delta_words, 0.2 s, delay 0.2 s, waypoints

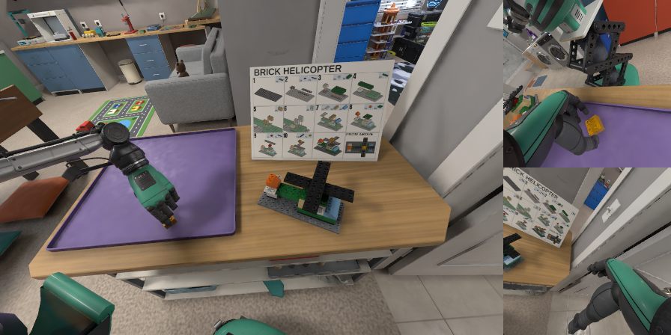R 388 102 76, -1 100 0, 37 0 93, 96, tips 15 -12 123, 21 106 124, 4 106 125, -13 107 122, -28 104 102. L -270 417 250, -1 100 -1, -69 0 72, 29, tips 15 -17 124, 15 -77 125, 6 -44 74, -10 -40 66, -21 -40 59. Base. Camera 459, -6 71 70, 100 8 0

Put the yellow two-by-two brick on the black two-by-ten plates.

R up 1 ccw 1 L down 16 tipaway 0 open 1t500500500i500500500m500501500r500500500l500500499 B500500500
